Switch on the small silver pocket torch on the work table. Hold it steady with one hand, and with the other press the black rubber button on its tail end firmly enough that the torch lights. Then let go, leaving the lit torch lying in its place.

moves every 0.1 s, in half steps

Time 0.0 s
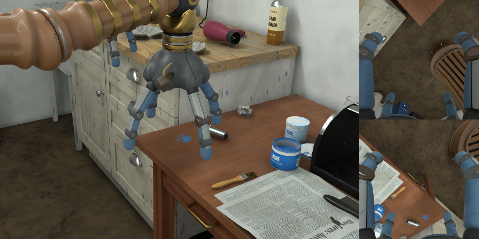C525 R503594439500600500446500584195t500390679i609500679m500609679r391500679e427528368 L445580538500600500554500416195t500610679i610500679m500390679r390500679e375515461

R497498501 L497498501
Rt500509504i495500502m500495502r505500502
Rt500544512i477502509m500477509r523501509
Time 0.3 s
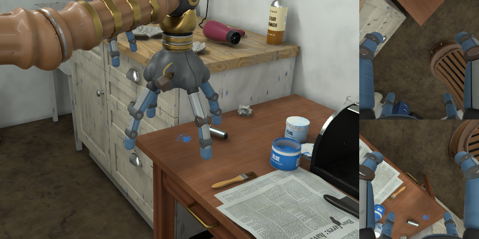C525 R503594440500600500446500584195t500392680i609500679m500609679r391500679e427528368 L446580538500600500554500416195t500610679i610500679m500390679r390500679e375515461

Rt500583508i450504512m499450512r550502512
Rt500609488i439505510m499439510r561503510
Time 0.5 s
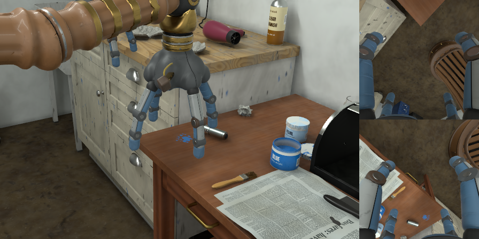C525 R503594440500600500446500584139t500431691i590502687m500590687r410501687e427528368 L446580538500600500554500416195t500610679i610500679m500390679r390500679e375515461

Rt500594472i443504503m499444503r557503503
Rt500556474i466502499m500466499r534502499
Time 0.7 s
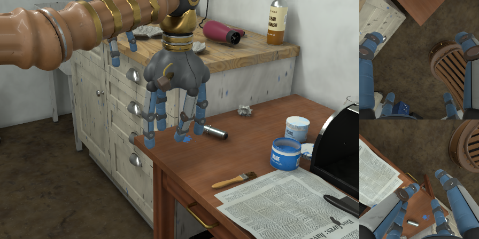C525 R503594440500600500446500584030t500502678i552505692m499552692r448503692e427528368 L446580538500600500554500416195t500610679i610500679m500390679r390500679e375515461

Rt500521486i489500499m500489499r511501499
Rt500506495i499500499m500498499r502500499
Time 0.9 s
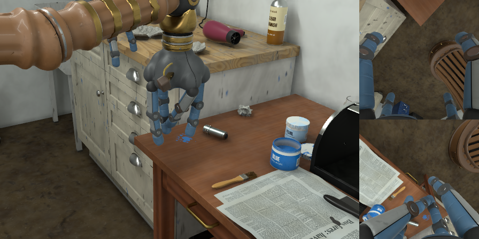C525 R503594440500600500446500584000t500524664i538505690m499538690r462504690e427528368 L446580538500600500554500416195t500610679i610500679m500390679r390500679e375515461

Rt500495504i494498490m500493490r506499490
Rt500491506i490496469m501488469r510497469
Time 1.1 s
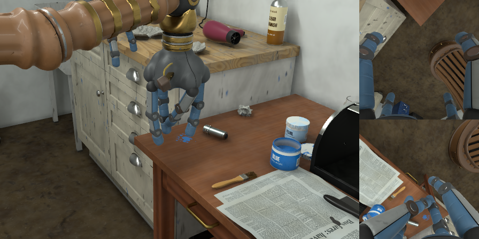C525 R503594440500600500446500584000t500524664i536505689m499536689r464503689e427528368 L446580538500600500554500416195t500610679i610500679m500390679r390500679e375515461

Rt500478514i497495448m501496449r503497448
Rt500481512i505496454m501503455r495497454
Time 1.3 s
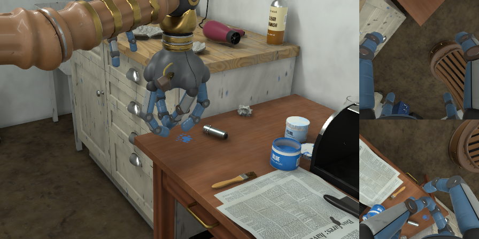C525 R503594440500600500446500584000t500524663i525502661m499535670r475501661e427528368 L446580538500600500554500416195t500610679i610500679m500390679r390500679e375515461

Rt500479514m501496464r491499472
Rt500491504i506500494m500504490r495500490
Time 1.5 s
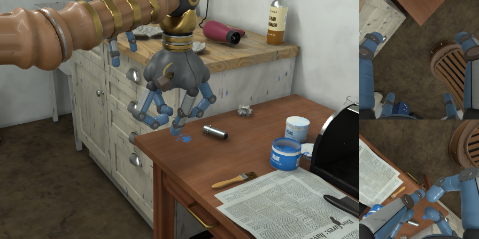C525 R503594440500600500446500584008t500503678i531500636m500531637r469500635e427528368 L446580538500600500554500416195t500610679i610500679m500390679r390500679e375515461

Rt500497501i503500496m500504496r497500497
Rm500503497 Li499500500m500501500r501500500
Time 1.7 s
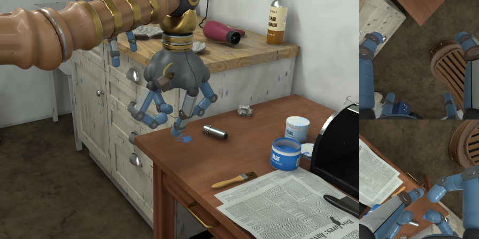C525 R503594440500600500446500584013t500501678i534500635m500533635r467500633e427528368 L446580538500600500554500416195t500610679i610500679m500390679r390500679e375515461

R507496514503500499500i501500497 L511500500502502496500t500494500i494500500m500506500r506500500
R521492536510498498500 L535498500501508492500t500488500i488500500m500512500r512500500
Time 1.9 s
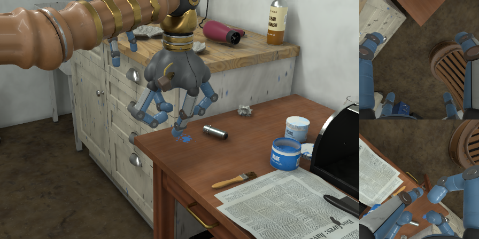C525 R504594441500600501446499584014t500500679i534500632m500534633r466500632e428528369 L447580538501600501554500416195t500608679i608500679m500392679r392500679e375515461

R535488559517498497500 L559498500502512490500t500489500i488500500m500512500r512500500
R549486577519498496500 L579498500504516486500t500491500i489500500m500511500r511500500
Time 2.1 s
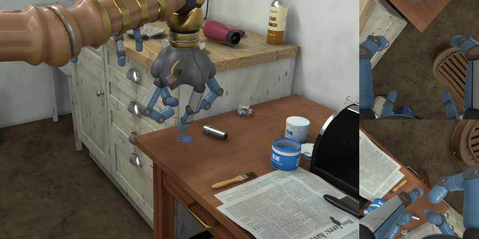C525 R508593447501600507445495583014t500500679i534500632m500534632r466500632e431528371 L453580537504600501550499413178t500599679i599500679m500401679r401500679e377514463

R556484586522496494500 L588498499505518485500t500494500i489500500m500511500r511500500
R555482588524496495500 L590498500504518482500t500495500i489500500m500511500r511500500
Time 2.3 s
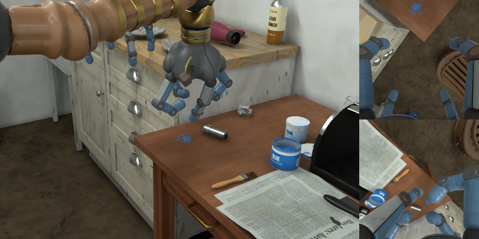C525 R514592457502599514444489582014t500500678i534500632m500534632r466500632e436526376 L464580537509600502544498410168t500595679i593500679m500407679r407500679e381513465

R556480586527496494500 L588498499504518480500t500495500i489500500m500511500r511500500
R556482586527496494500 L588496499504518480500t500493500i489500500m500511500r511500500
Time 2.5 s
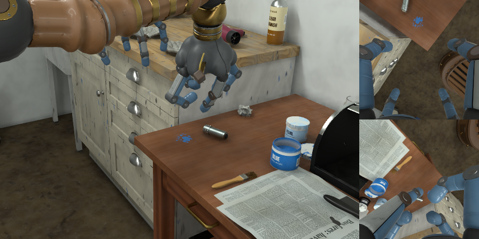C525 R521590467502597523442482580014t500500678i534500632m500534632r466500632e441524380 L474580537515599503537497407158t500592679i586500679m500414679r414500679e384512467

R556482586525496493500 L589496498504518482500t500492500i489500500m500511500r511500500
R556482586525498493500e547474543 L590496500504518482500t500491500i489500500m500512500r512500500e536478527
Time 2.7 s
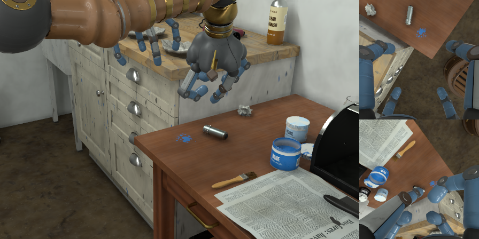C525 R527588476503595532441476577014t500500678i534500632m500534632r466500632e446522385 L484580537521598503530496405147t500587679i579500679m500421679r420500679e387510471

R555484588525498493500 L590498500504518480500t500491500i488500500m500512500r512500500
R558482587525498493500 L590496500504518480500t500491500i488500500m500512500r512500500
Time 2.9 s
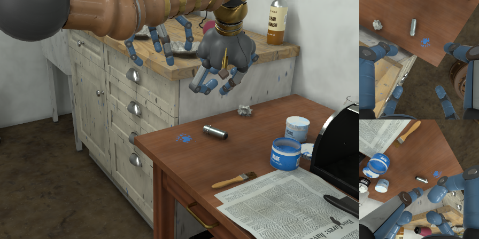C525 R534587486504592540440471574014t500500678i534500632m500534632r466500632e452519390 L495580537527596502523496403134t500581679i573500679m500428679r428500679e391508473

R555482588527496494500 L588496499504518480500t500491500i488500500m500512500r512500500
R556482586527496492500 L588496499504518480500t500491500i488500500m500512500r512500500
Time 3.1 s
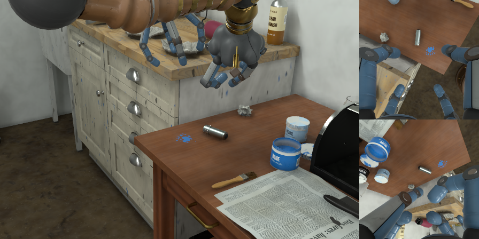C525 R539585494504589546439466571014t500500678i534500632m500534632r466500632e456516396 L503580537532595502518496402125t500577679i567500679m500433679r433500679e395506478

R551484577523498493500 L579496500504516482500t500491500i488500500m500512500r512500500
R540486564518500495500 L564496500502512486500t500489500i488500500m500512500r512500500
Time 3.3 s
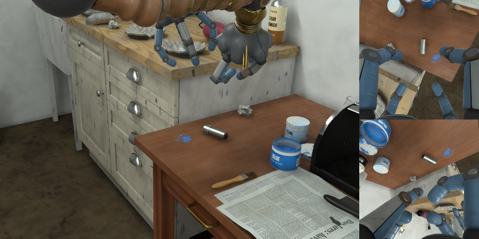C525 R545584504505584554437461567014t500500678i534500632m500534632r466500632e460513403 L513580537537593501511497401112t500572679i561500679m500440679r440500679e398503482

R528488545513500495500 L544496500503510488500t500488500i487500500m500513500r512500500
R517490530511500496500 L529496500502506490500t500488500i487500500m500513500r513500500
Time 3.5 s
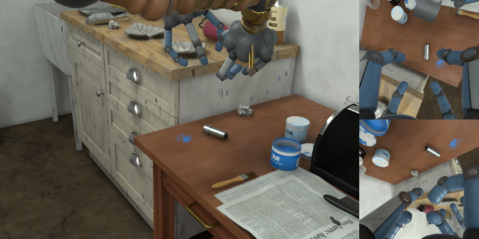C525 R550583510505581559436458564014t500500678i534500632m500534632r466500632e462510408 L520580537541591500507497400099t500565679i554500679m500447679r447500679e400502485

R509492515 L513496499501504494500t500487500i494500500m500506500r506500500
R502494505 Lt500487500i495500500m500505500r505500500
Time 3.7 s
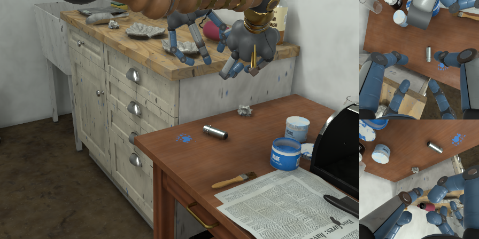C525 R552582513506579561436456563014t500500678i534500632m500534632r466500632e463510410 L523580536543590500504498400080t500555679i545500679m500455679r455500679e401501486

L497498501t500487500
R496498500501500498500 Lt500497499i492500498m500507498r508500498
